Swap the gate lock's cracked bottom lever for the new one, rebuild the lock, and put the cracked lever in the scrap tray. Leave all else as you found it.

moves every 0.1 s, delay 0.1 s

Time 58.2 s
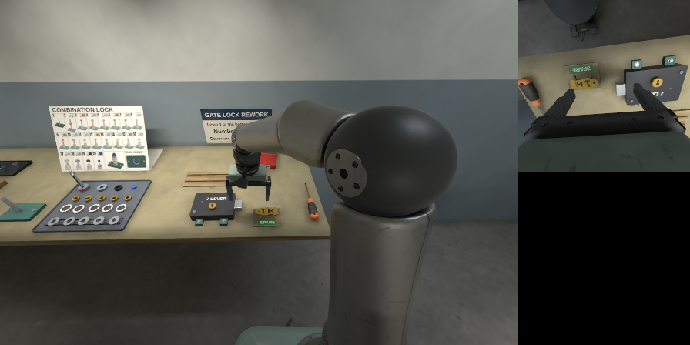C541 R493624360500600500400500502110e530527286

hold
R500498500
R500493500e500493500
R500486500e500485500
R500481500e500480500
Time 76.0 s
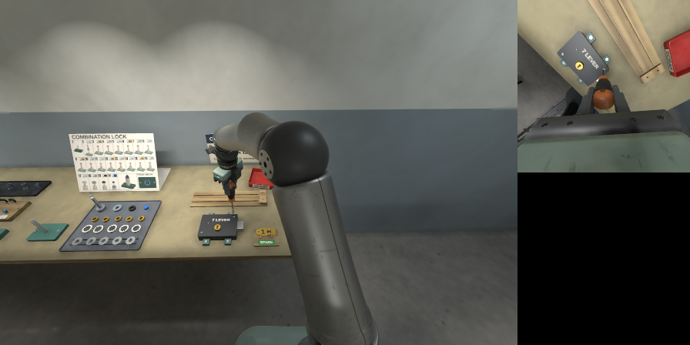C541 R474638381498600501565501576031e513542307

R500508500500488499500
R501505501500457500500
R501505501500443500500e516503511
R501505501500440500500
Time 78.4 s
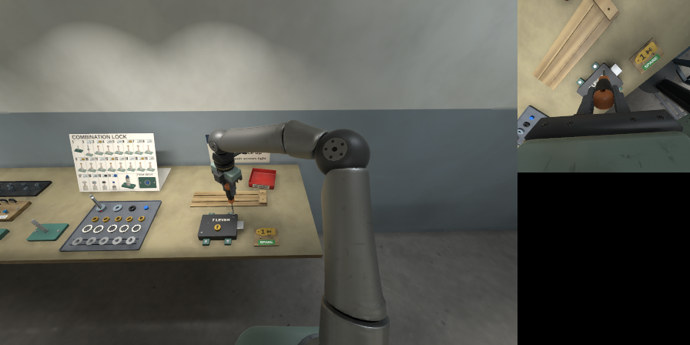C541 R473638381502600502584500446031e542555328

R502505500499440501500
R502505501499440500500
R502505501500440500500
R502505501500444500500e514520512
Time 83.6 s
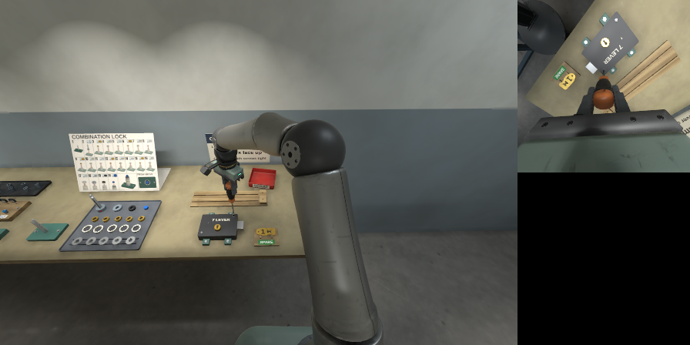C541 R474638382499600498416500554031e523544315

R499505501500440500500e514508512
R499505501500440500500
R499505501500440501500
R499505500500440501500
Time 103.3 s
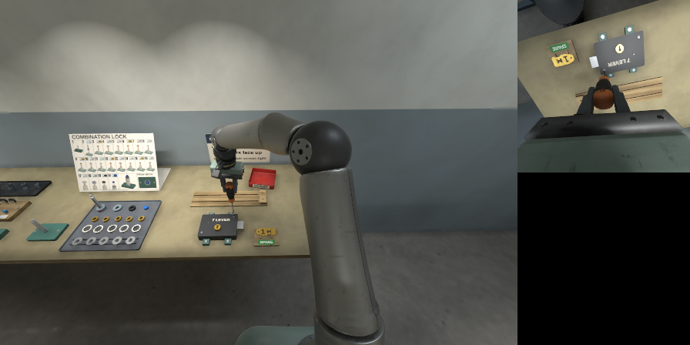C541 R474637382501600497400501501031e528547319

R499505501500440501500
R499505501500440501500
R499505500500439501500
R499505500500439501500e517510511
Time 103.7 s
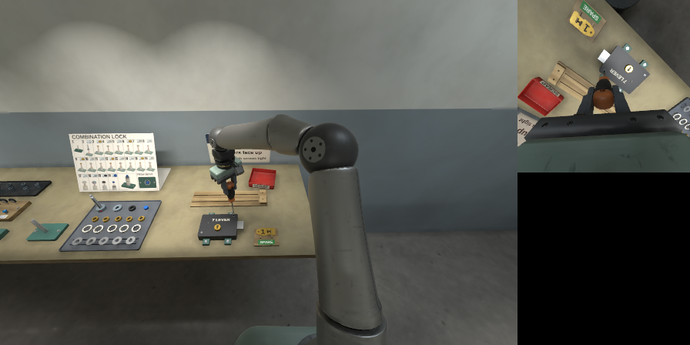C541 R473637382503600499445501416031e534551323

R499505500500440501500e518512512
R500505500499440501500
R500505500499440501500
R500505500499439501500
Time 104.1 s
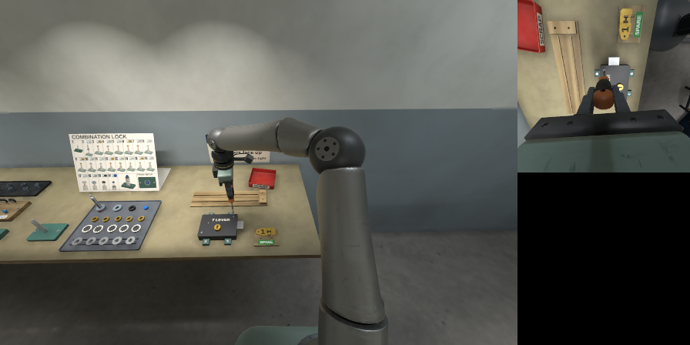C541 R473637382503600502532501405031e540554327

R500505499499439501500
R500505499499440501500e518516512
R500505500499440500500e519519513
R501505500499440500500e517520513
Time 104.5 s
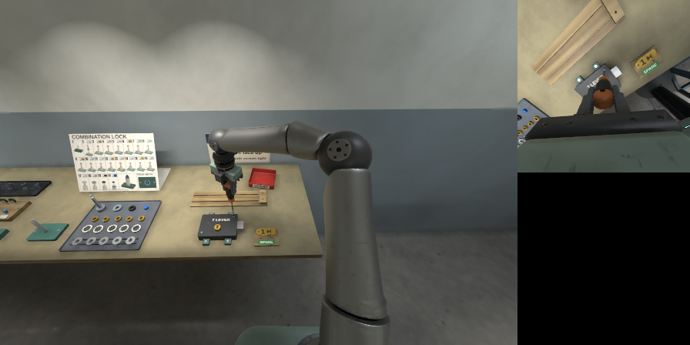C541 R473637381501600503590500456031e545558330

R501505500499440500500
R502505500499440501500
R502505500499444500500
R501505500499465500500
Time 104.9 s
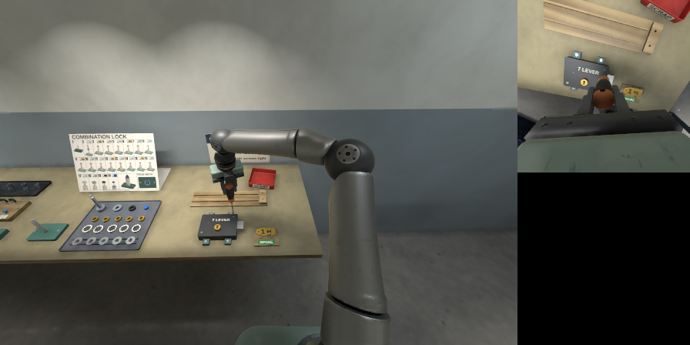C541 R473637381499600503591500542031e551565334

R501505501499487500500
hold
hold
R501499500e502503502
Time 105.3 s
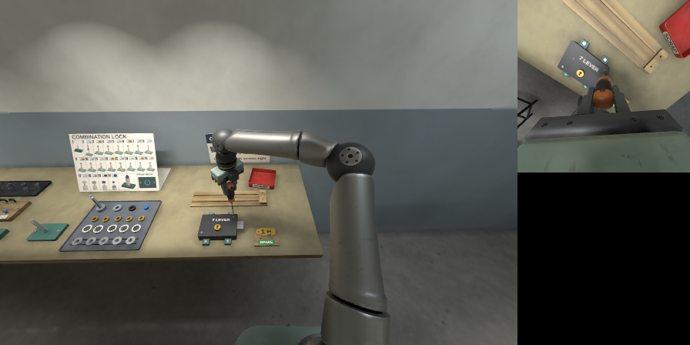C541 R473637381498600502573500568031e553568336

R501493500
R501488501
R499487500500501500500
R496492498501510500500
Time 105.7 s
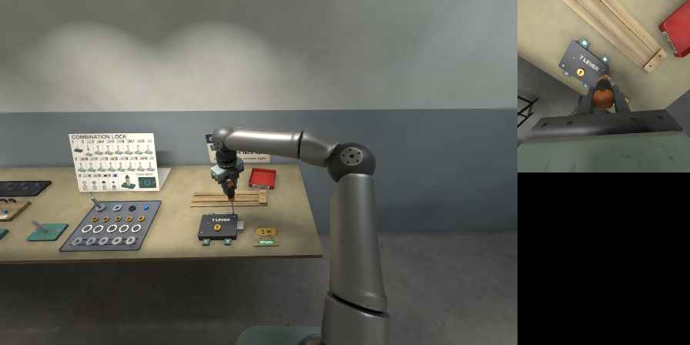C541 R474634381498600501573501568031e553567335

R492496495501522500500
R487498492500535500500
R484498490500545500500e482486492
R482497489501551500500e480485491
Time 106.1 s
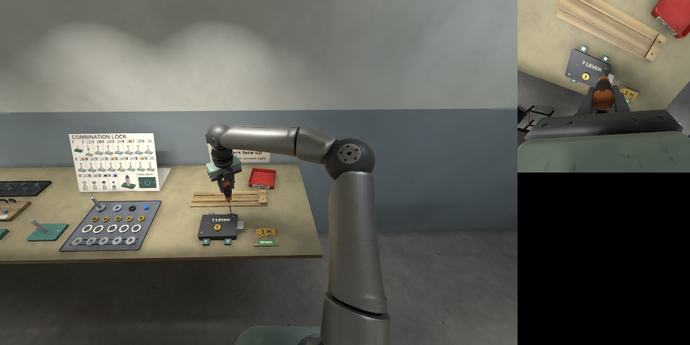C541 R470633379499600502591500541031e549563333

R482497488501553500500
R481497488500553500500
R481497488500553500500
R482498489501553500500
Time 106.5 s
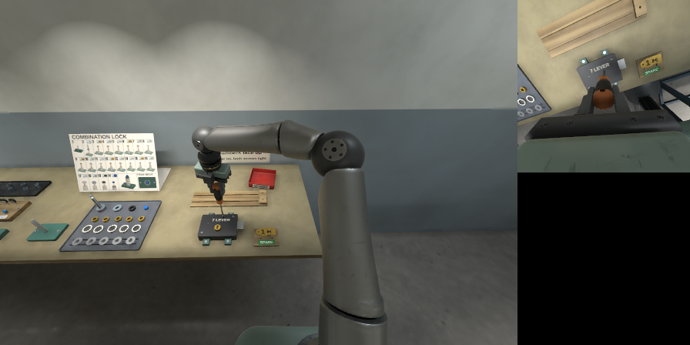C541 R462632374501600503593500464031e539556329

R482500488501554500500e477492490
R482501488500554500500
R482502489500553500500
R481502489500553500500
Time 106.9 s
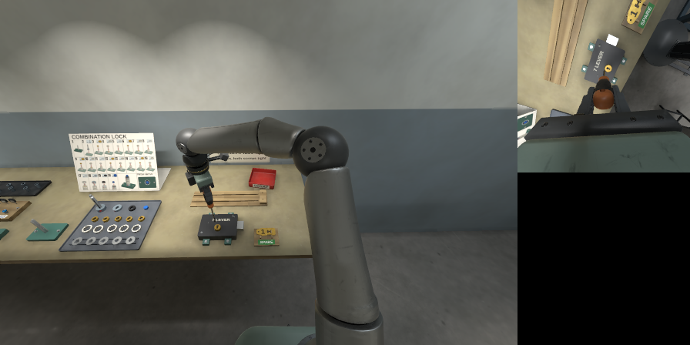C541 R454631369504600502538501407031e528552324

R481502489500553500500
R482503490500552501500
R484502491500548501500e484499494
R487501493500538500500e488500497
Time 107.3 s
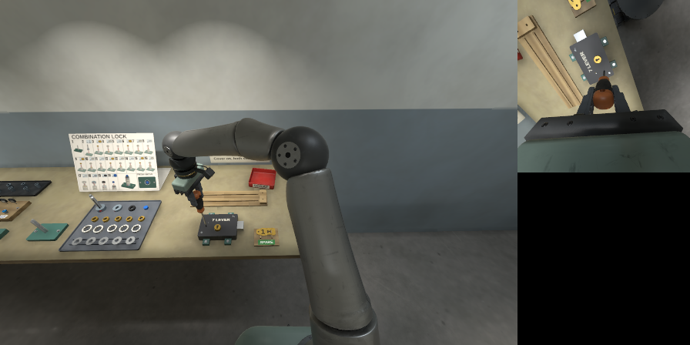C541 R446633364504600499459500409031e518550319

R491502495500526500500
R496501497500513500500
R499500499500504500500
hold
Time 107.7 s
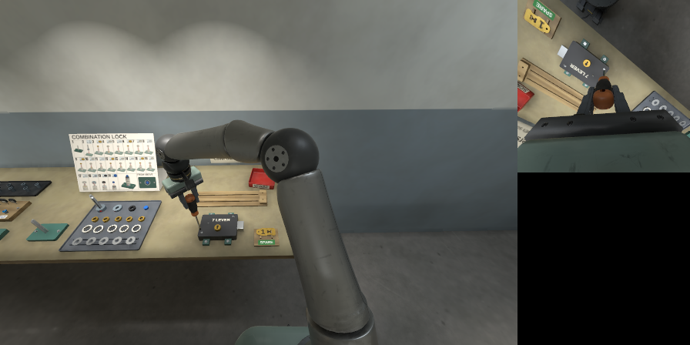C541 R442633362503600498426500433031e514550318

hold
R500505500
R500510500
R500511500
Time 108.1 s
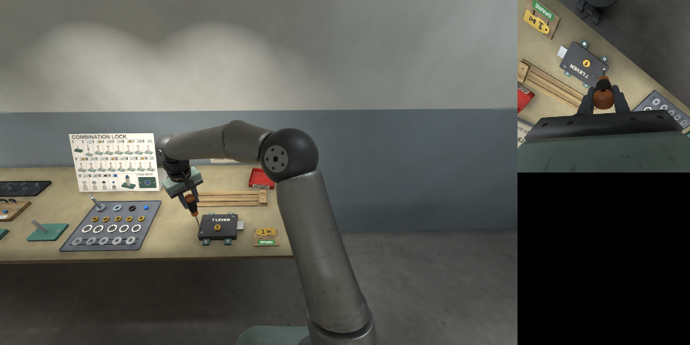C541 R442634362503600497425500433031e514550318

R500509500
R500508500
R500508500500496500500
R499506499500476500500
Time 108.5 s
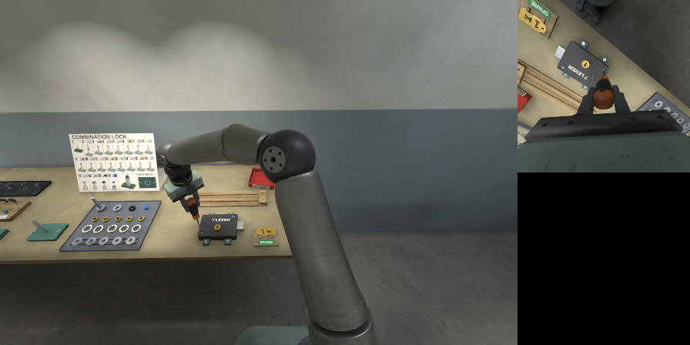C541 R442638362503600498426501433031e513551320

R499506499499454500500
R500506500499444500500
R501506499499442500500e512510513
R501506499499442500500
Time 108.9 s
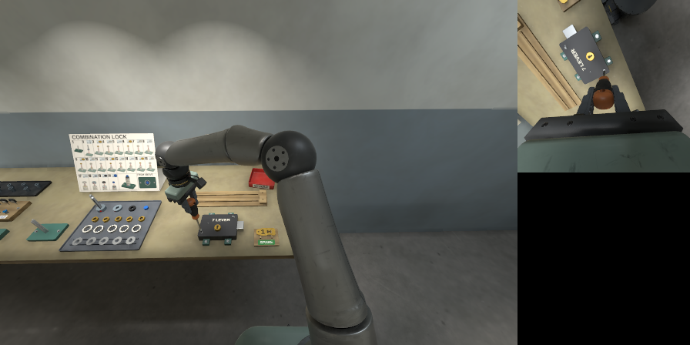C541 R441638362504600500474501404031e515553322

R501506500499442500500
R501506500499442500500
R501506500500442500500e514512513
R501506500500442500500e515513514
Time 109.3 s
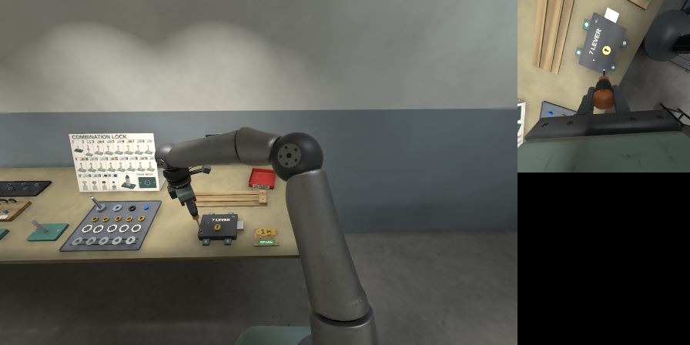C541 R441638361503600503557500418031e520557327

R502505500500442500500e514513514
R502505500500442500500e514514513
R502505501500442500500e513516513
R501505502500442500500e512518514
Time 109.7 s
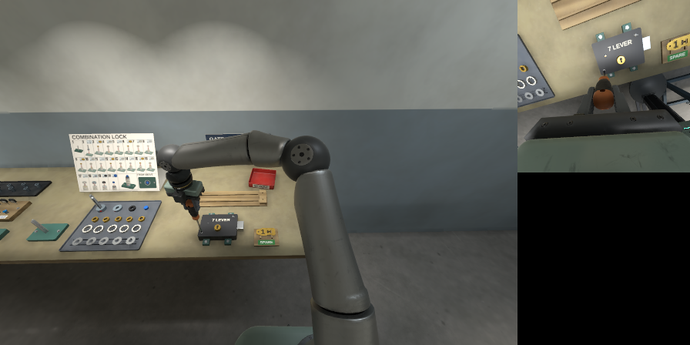C541 R442639361500600504600501491031e526562332

R501505502500442500500
R501505502500442501500
R501505501500446501500
R500505501500466501500
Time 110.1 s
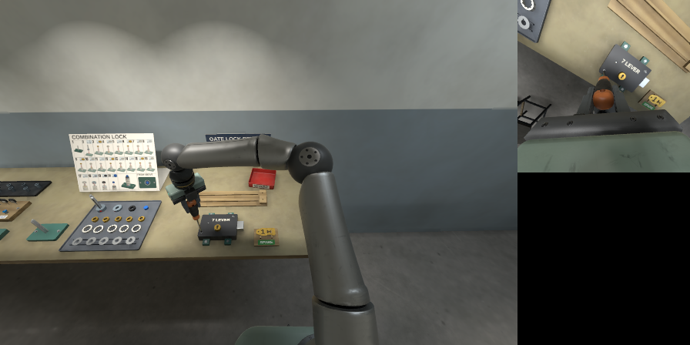C541 R442639361497600502563501578031e531570338

R500505501500488500500
hold
hold
R500499500500502500500e501502501
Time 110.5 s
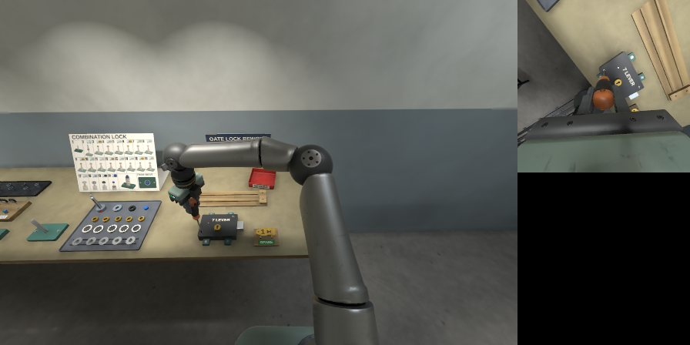C541 R442639361496600501546501589031e532571339

R500493499500507500500
R500493499500518500500
R500497499500529500500
R499500499500542500500
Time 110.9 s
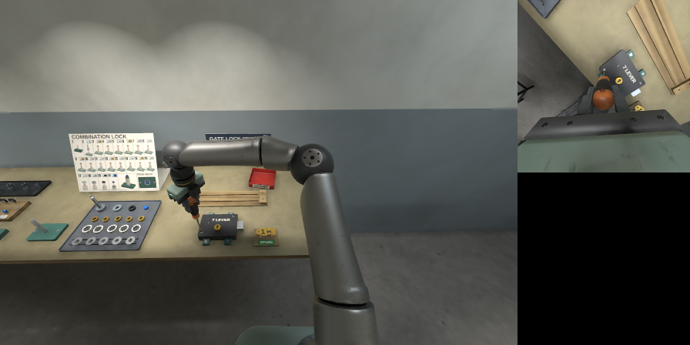C541 R442637361496600501558501581031e532570338

R499500499501553500500e492484489
R499500499501558500500
R499500500500558500500
R499499500500558500500
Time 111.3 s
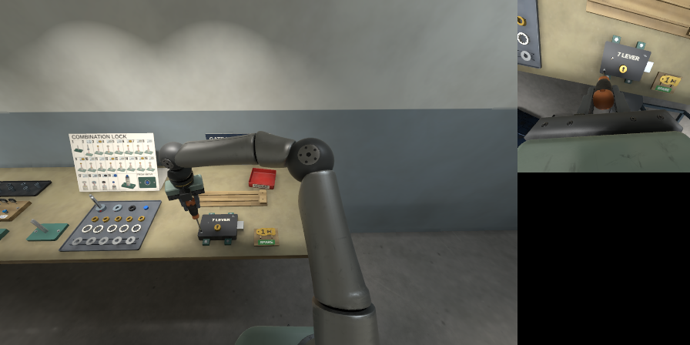C541 R442637361499600504600501509031e527561331

R499499501500559500500e487489489
R499500501500559500500
R499500501500558500500
R499499501500559500500
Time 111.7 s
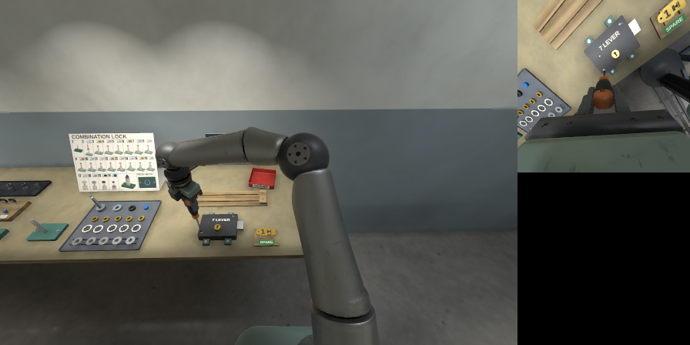C541 R442637361502600503577501436031e523557327

R500500501500559499500e488493491
R500500501500558499500
R500500501500558500500
R501500501500559500500
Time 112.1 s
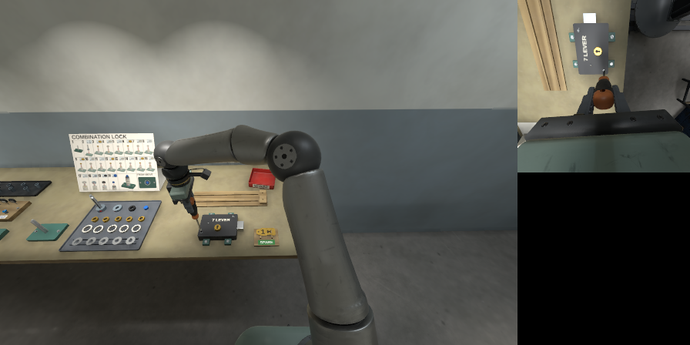C541 R441637361504600500487501401031e516553322

R501500501500559500500e493495491
R501499501500558500500
R501499501500559500500
R501499501500559500500
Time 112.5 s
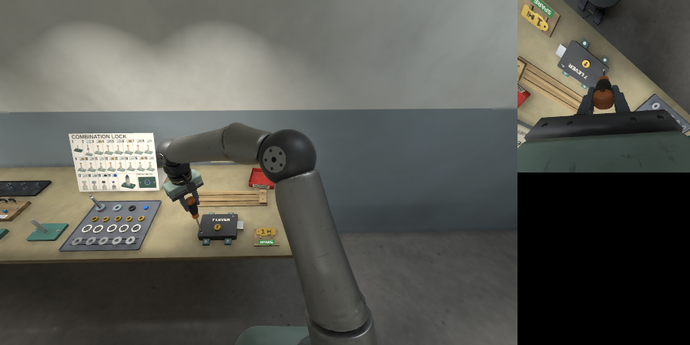C541 R442637362503600496414500448031e513550317

R501500500500558500500
R501500499500558500500e495492490
R501500499500559500500
R502500499500559499500
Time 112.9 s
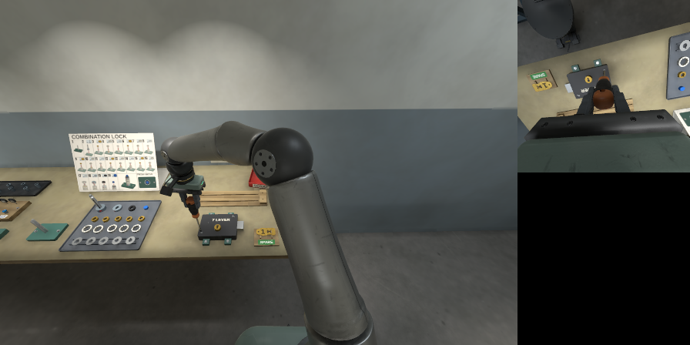C541 R442637362499600495403500524031e511547313

R501500499500558499500
R500500499501558500500
R500500499500559500500
R500499499500559500500e493495488
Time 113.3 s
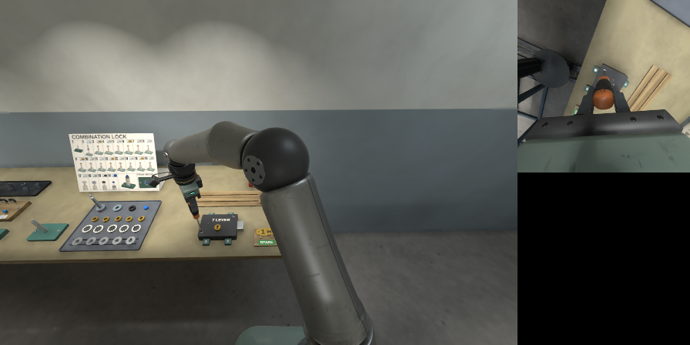C541 R443637361497600497458501591031e507544307

R500501499500556500500
R500506499500542500500
R499509499500523500500
R500507500500488500500
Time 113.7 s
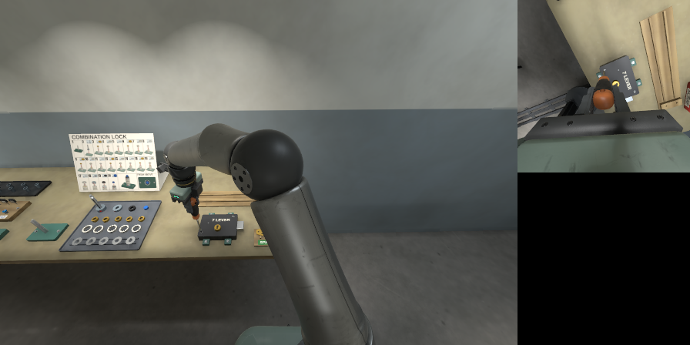C541 R443638361496600501538501592031e503542302

R501505500500457500500
R501505501500443500500
R500505501499440500500
R500505502499440500500e510510519
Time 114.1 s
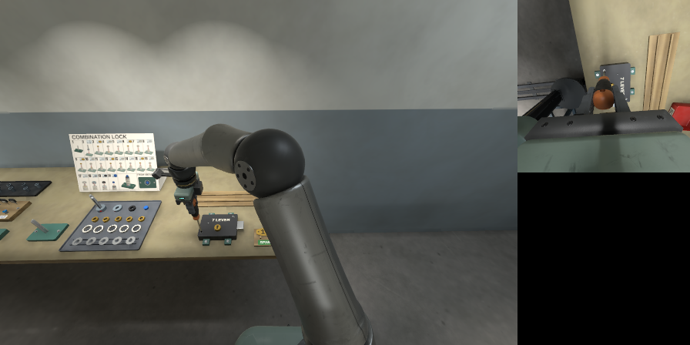C541 R443639361496600499489500599031e505543305

R500505501500440500500e511510519
R500505501500440500500
R499505501499440500500
R499505501499440500500
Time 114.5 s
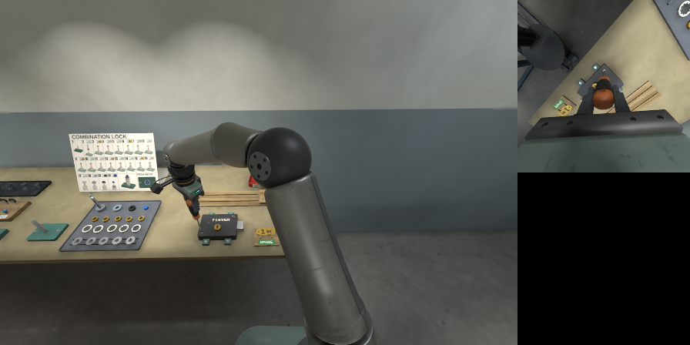C541 R442638362498600497416501554031e509546312

R499505500500439500500
R499505500500439500500
R499505500499439500500e509510516
R500505500499440501500e511510516
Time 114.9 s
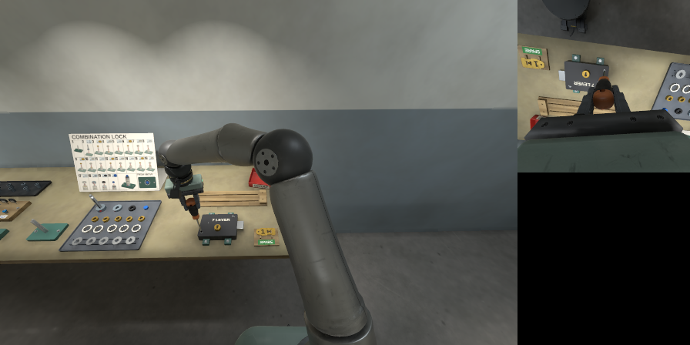C541 R442638362503600497406502467031e511550317

R500505500499440501500e510509513
R499505499499440500500e509510512
R499505499499440500500e510510513
R500505499499440500500
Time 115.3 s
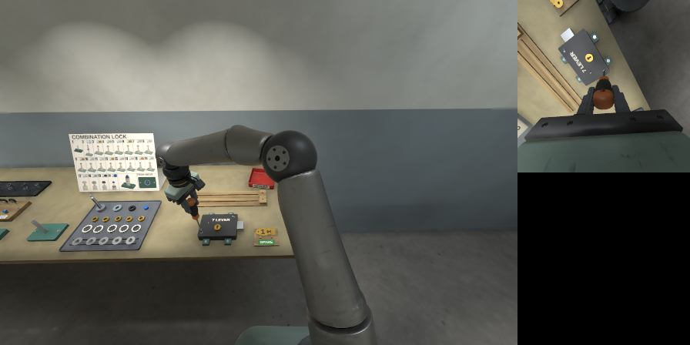C541 R441638362505600500466501406031e515553322

R501505499499439500500
R501505499499439500500
R501505500498440500500e515513515
R501505500499440500500e515515516
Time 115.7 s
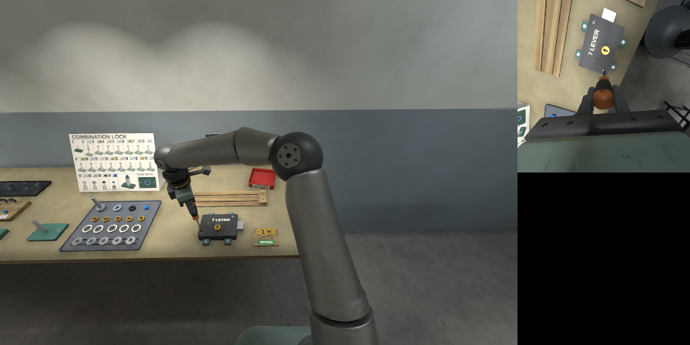C541 R441638361503600504553501415031e520556326

R502505500499440500500e516515515
R502505500499440500500e515516514
R502505500499439500500e514518515
R502505500499440500500e514519515
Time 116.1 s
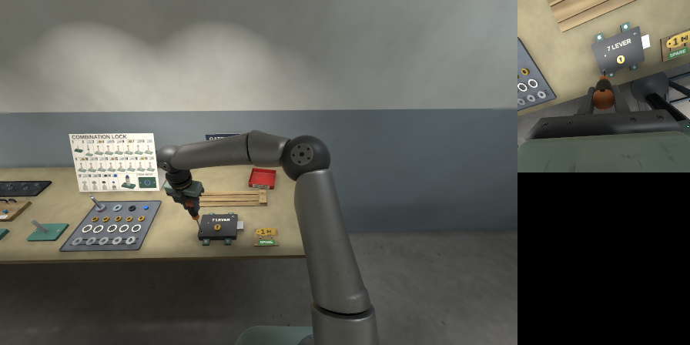C541 R442638361500600505600500499031e528563333

R502505501499440500500e512520515
R502505501499440500500e510522515
R502505502499444500500
R501505501499464500500
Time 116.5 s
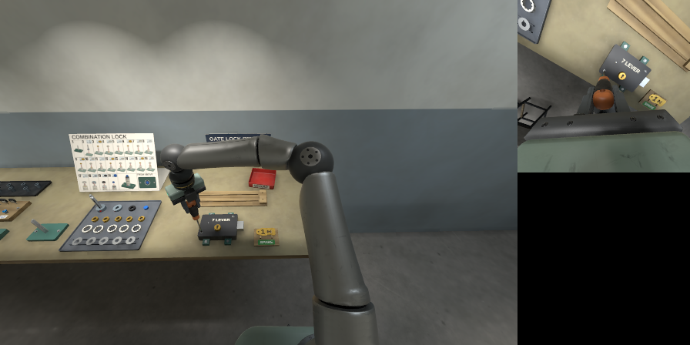C541 R442638361497600503571500570031e531569337

hold
hold
R501505501499499500500
hold
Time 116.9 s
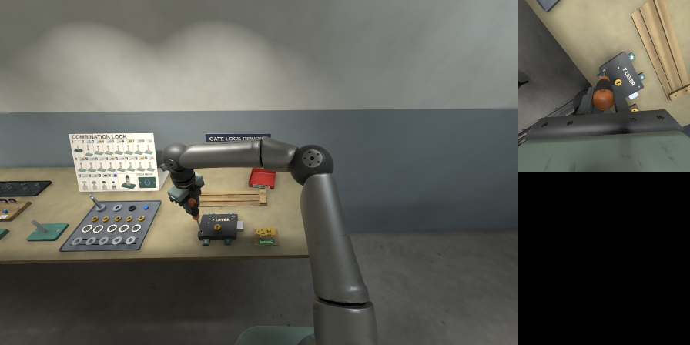C541 R442638361496600502547500588031e532571339

R501504501
R500499500499502500500
R500493500500507500500
R500493500500517500500
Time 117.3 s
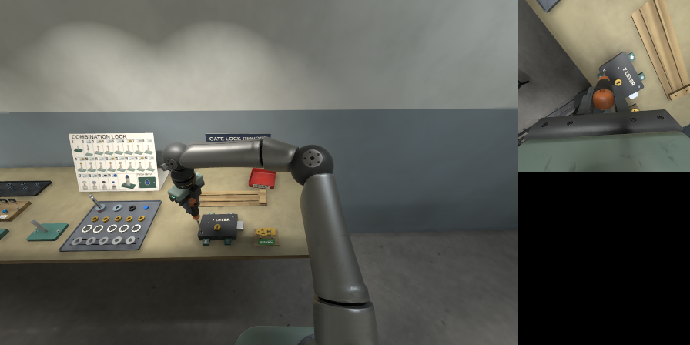C541 R442638361496600501548501588031e532571338

R500497500500529500500
R499500500500542500500e495489493
R499500499500553500500
R499500500500558500500
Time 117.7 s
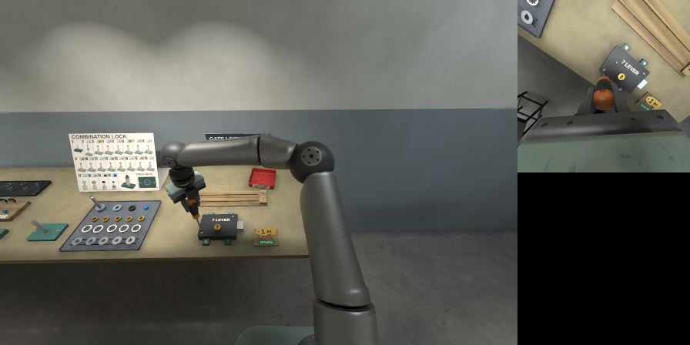C541 R442637361497600503586501551031e530565334

R499499500500558500500
R499499500500558500500e488487489
R499500501500559500500
R499500501500559500500
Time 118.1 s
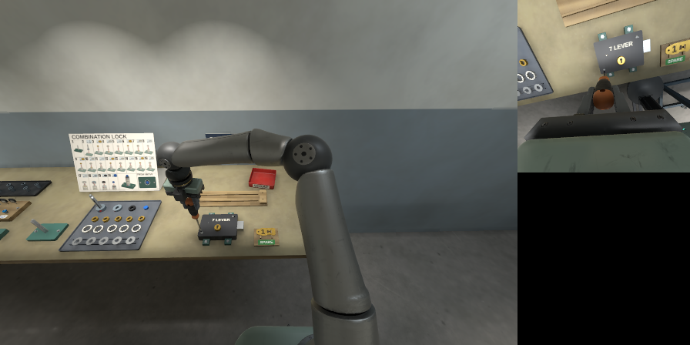C541 R442637361501600503594501465031e524559329

R499499501500558499500
R500499501500558499500e488492490
R500500501500559500500
R501500501501559500500
